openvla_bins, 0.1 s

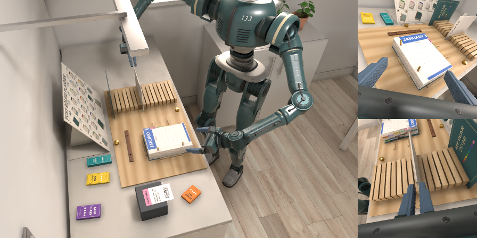R -252 -304 1729, 21 98 -7, -96 19 -21, 9. L 68 92 1374, -80 3 60, 41 -70 59, 110. Base. Camera 1199, 2 -70 -72

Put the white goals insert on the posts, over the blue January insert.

129 131 128 128 128 128 22 128 128 128 128 128 128 255 128 128 128
